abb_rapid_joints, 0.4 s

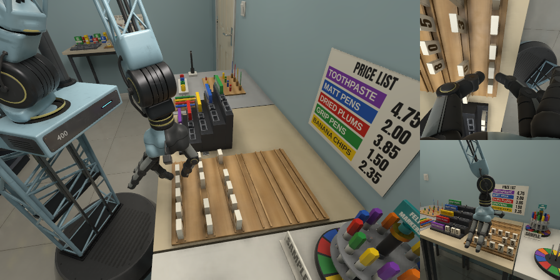R joints -19 25 -27 134 34 24 118, 524 -33 84, 5 3 -100, -91 -41 -6, 22, tips 0 -24 176, 30 125 157, 0 22 178, -30 119 162. Torso joints 546. Base. Camera 748 -404 525, -24 76 -61, 96 27 -3
MoveAbsJ [-19.0,25.4,-27.2,134.4,34.3,23.7,118.4], vmax, fine, tool0;
g_MoveTo 22.0;
Set_thumb [0.0,-23.6,175.6];
Set_index [30.3,124.6,156.9];
Set_middle [0.0,21.6,178.3];
Set_ring [-30.3,118.8,162.1];
Set_torso [545.6];
Set_base [0.0,0.0,0.0];

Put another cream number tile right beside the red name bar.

MoveAbsJ [-16.9,27.8,-24.7,134.4,36.6,21.3,115.9], vmax, fine, tool0;
Set_thumb [0.0,-23.8,175.5];
Set_index [30.3,124.0,157.5];
Set_middle [0.0,22.2,178.2];
Set_ring [-30.3,124.4,156.5];
Set_base [-0.2,0.0,0.0];
